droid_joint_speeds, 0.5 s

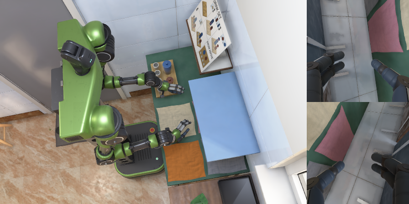R joints -7 -28 117 4 -57 -38, 440 -112 200, 78 52 -36, 13 43 89, 53, tips 0 -35 146, 12 34 146, -12 34 147. L joints -6 -30 119 7 -57 -23, 445 131 216, 87 -38 -31, -24 22 -95, 52, tips 0 35 145, 12 -35 146, -12 -34 146. Torso joints 758. Base. Camera 350 -612 1825, -6 40 -91, 98 -16 -13

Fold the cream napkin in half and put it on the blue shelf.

[-0.06, 0.04, -0.07, -0.17, 0.03, -0.46, 0.58, 0.000, 0.000, 0.000, 0.000, 0.000, 0.000, 0.000, 0.000, 0.000, -0.09, 0.08, -0.09, -0.14, -0.01, -0.54, 0.58, 0.000, 0.000, 0.000, 0.000, 0.003, 0.000, 0.000, 0.000, 0.000, 0.000, 0.000, 0.000, 0.000]
